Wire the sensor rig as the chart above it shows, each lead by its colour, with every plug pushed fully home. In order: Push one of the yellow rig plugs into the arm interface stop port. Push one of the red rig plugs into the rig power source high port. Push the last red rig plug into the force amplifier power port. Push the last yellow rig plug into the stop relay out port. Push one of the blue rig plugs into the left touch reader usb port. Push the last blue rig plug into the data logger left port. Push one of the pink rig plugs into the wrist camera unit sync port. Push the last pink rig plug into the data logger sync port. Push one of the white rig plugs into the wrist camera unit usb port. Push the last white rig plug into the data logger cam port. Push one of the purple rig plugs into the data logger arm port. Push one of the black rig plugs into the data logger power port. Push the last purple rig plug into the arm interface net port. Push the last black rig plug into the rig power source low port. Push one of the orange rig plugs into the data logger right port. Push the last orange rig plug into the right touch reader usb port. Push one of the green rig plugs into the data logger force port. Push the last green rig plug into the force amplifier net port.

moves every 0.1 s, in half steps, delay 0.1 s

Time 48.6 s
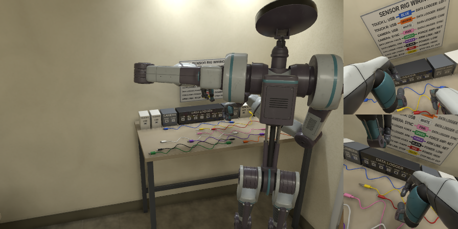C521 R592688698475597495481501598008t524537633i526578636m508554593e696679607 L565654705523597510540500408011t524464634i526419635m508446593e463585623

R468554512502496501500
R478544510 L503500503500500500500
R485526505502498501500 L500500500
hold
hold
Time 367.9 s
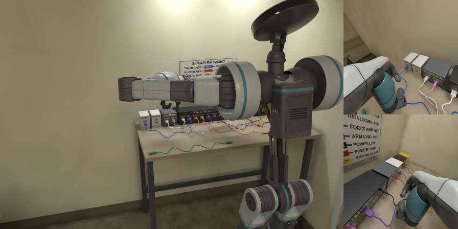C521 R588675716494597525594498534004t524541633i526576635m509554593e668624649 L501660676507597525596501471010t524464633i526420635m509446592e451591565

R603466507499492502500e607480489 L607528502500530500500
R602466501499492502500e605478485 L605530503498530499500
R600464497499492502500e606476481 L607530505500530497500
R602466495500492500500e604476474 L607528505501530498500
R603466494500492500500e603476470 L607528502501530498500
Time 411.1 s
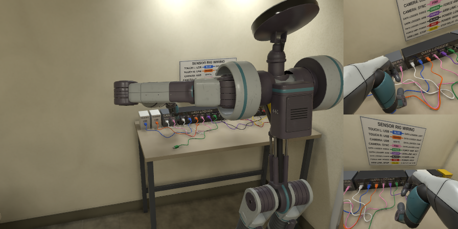C521 R583661678461591514521494598011t524536633i526580636m509554593e715617638 L508678682525597507529500404010t524464633i526421636m509446593e447594556

R404532452498464496500e438514523
R406534450500464494500e436514522
R406532450500466494500e431512522
R404530449498466493500e428510520
R404532449498464493500e425510517
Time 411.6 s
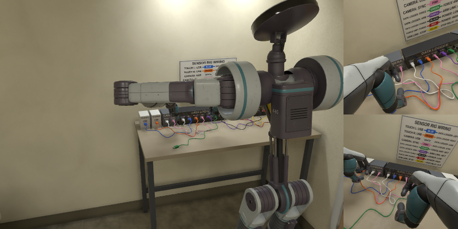C521 R559670665464593501490495599011t524536633i526580636m509554593e698621644 L508678682525597507529500404010t524464633i526421636m509446593e447594556

R404532449500464494500e423508516
R404534449498466496500e420506516
R404536449497466495500e417506513
R409542453500466494500e417510508
R417552458501470496500e422516502
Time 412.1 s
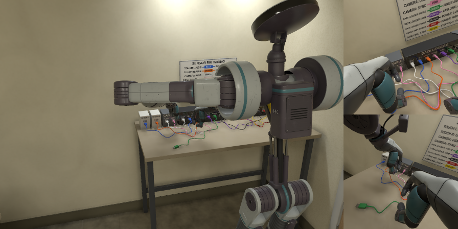C521 R534679651472595489459498591011t524536633i526580636m509554593e676623648 L508679682525597507529499404010t524464633i526421636m509446593e447594556

R432564463501476496500e434522494
R447566473500480497500e448526490
R462556480501486498500e461524490
R473550485500490500500e472524492
R482532490500494500500
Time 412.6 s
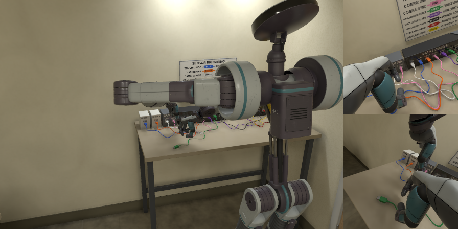C521 R518694642479597485441500581011t524536633i526580636m509554593e660628647 L508678682525597507529500404010t524464633i526421636m509446593e447594556

hold
hold
hold
hold
hold
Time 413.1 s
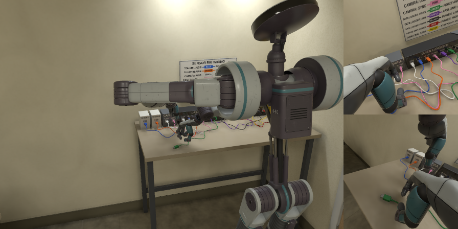C521 R516698640480597484439500579011t524536633i526580636m509554593e658630647 L508679682525597507529500404010t524464633i526421636m509446593e447594556

hold
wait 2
R485510493500498500500
R471522488500496500500
R466536484500496500500
R471542488
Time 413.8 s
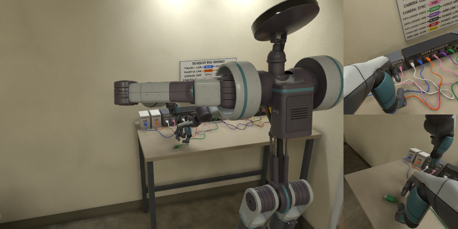C521 R512701639480597484437500578011t524536633i526580636m509554593e655631646 L508679682525597507529500404010t524464633i526421636m509446593e447594556

R484538491502498501500e484518488
R494528498
R502514501
hold
hold
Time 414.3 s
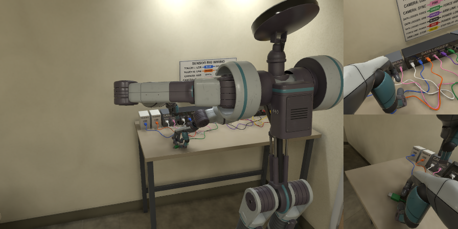C521 R509707637480597484436500577010t524537633i526580635m509554593e651635643 L508678682525597507529500404010t524464633i526421636m509446593e447594556

hold
R500502500t500503501i500497500
R501500498t500504501i500495500
hold
R500500500t500503500i501495500
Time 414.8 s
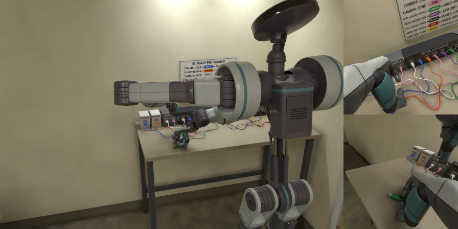C521 R509707637480597484436500577006t524539633i526577635m509554593e651635643 L508679682525597507529499404010t524464633i526421636m509446593e447594556

Rt500502500i501495500
Rt500502500i501495500
Rt500503500i500495500
Rt500500501i500498500
R500500500t500501499i500498499m500500499
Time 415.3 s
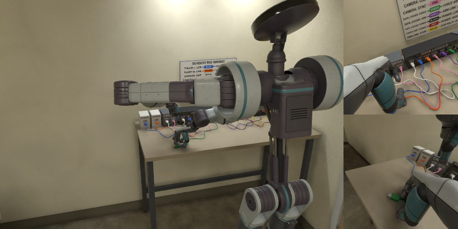C521 R509707637480597484436500577001t524542633i527571636m509554593e651635643 L508679682525597507529500404010t524464633i526421636m509446593e447594556

Rt500504498i501495497m500500496
Rt501507497i502493496
Rt501507497m500500496
Rt501506498i501495498m500500496
Rt500502499i500498500m500500496
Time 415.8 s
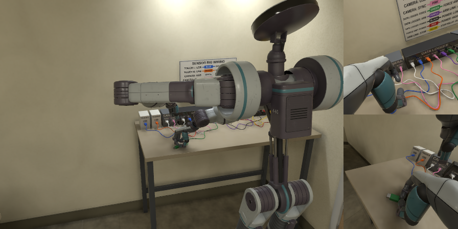C521 R509707637480597484436500577000t525545632i529566633m509555588e651635643 L508679682525597507529500404010t524464633i526421636m509446593e447594556

Rt500501500i500499501m500500496
Ri500499500m500500496
Rt500502500i500498500m500500496
hold
Rt500503499m500501498
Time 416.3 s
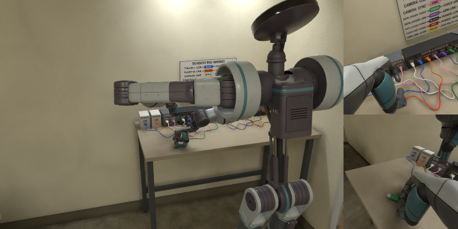C521 R509707637480597484436500577000t524545632i528566634m509555582e651635643 L508679682525597507529500404010t524464633i526421636m509446593e447594556

Ri500497499
R502494501i500498499
R503476503i500497499
R509452508500504500500i500498499
R518432516500512500500e517466517
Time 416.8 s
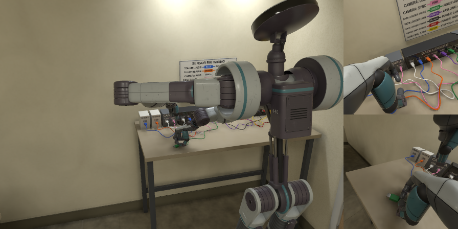C521 R509704638480597484436499577000t524546633i528566635m509556581e651635644 L508679682525597507529500404010t524464633i526421636m509446593e447594556

R532420525498518499500e526460519
R542412534498522499500t500504499i500497499e536456520
R551418542498526499500e541464517
R560442549500532500500t501505498i501496498m500500499e546476511
R568468553500536500500t501506497i501495497e546492505
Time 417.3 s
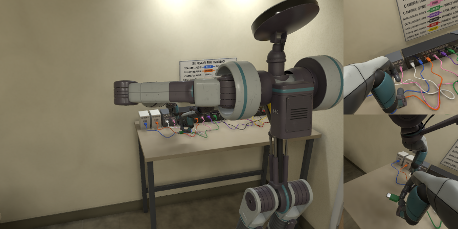C521 R519684646477596488452500588000t524546633i528566635m509556580e659625648 L508679682525597507529500404010t524464633i526421636m509446593e447594556

R572486557500540497500i501494497e545500499
R574492558500540497500t501507497i501493496m500500499e542502497
R574494558501540498500e542502494
R575498557501540498500t501508497e541502496
R575498560500540497500e538502496
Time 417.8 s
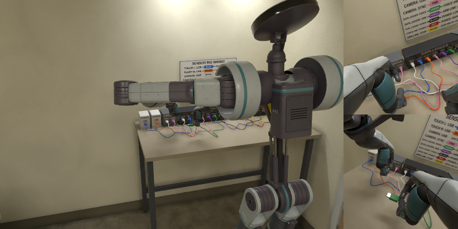C521 R538680661474596496485500599000t524546633i528566635m509556579e671625648 L508679682525597507529500404010t524464633i526421636m509446593e447594556

R574498561500540497500e534502495
R574496561501542498500e531500495
R574498558501542498500e530500496
R574498558500540497500e528500495
R574500558500540497500e525502495
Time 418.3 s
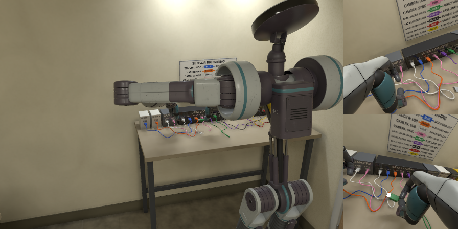C521 R557679676474596505521500598000t524547633i528566636m509556579e681625647 L508679682525597507529499404010t524464633i526421636m509446593e447594556

R574500561501542498500e524500494
R574508558500542500500e521504494
R575506560500540497500e519504493
R575506560500540497500t501506496e515504495
R572506557501540498500t501507496e514502496
